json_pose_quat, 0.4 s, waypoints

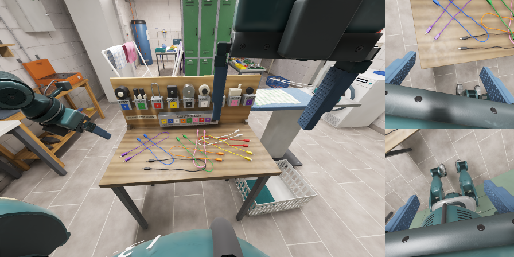R 284 -48 494, 0 0 -100, 0 -100 0, 110. L 380 417 308, 46 -3 -89, -8 -100 -1, 110. Base. Head 11 38. Camera 114 17 590, 77 15 -62, 19 -98 0
{"right": {"position": [0.284, -0.048, 0.494], "rotation": [0.000, -1.000, 0.000, 0.001], "gripper": 0.110}, "left": {"position": [0.380, 0.417, 0.308], "rotation": [0.006, 0.971, -0.041, 0.236], "gripper": 0.110}, "base": [0.000, 0.000, 0.000], "head": [0.191, 0.665]}

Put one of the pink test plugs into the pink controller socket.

{"right": {"position": [0.282, -0.047, 0.493], "rotation": [0.016, -1.000, 0.008, 0.012]}, "left": {"position": [0.373, 0.361, 0.267], "rotation": [0.062, 0.925, -0.160, 0.340]}}
